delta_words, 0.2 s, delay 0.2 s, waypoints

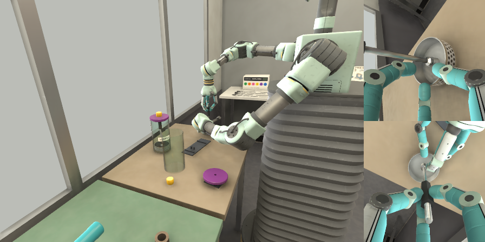R 150 354 1177, 0 100 0, -90 0 43, 10, tips 0 -11 145, 14 8 146, -12 4 145. L 135 470 1145, 23 49 84, 77 43 -46, 27, tips 0 21 146, 19 -10 146, -19 -11 147. Base. Camera 520, -2 34 94, 100 5 0

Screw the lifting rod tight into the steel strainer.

R left 1 down 1 away 1 cw 60 close 10t500507496i487495494m512495493 L right 1 down 8 near 1 tipaway 0 open 8t500507502i500500500m494502500 B500500500
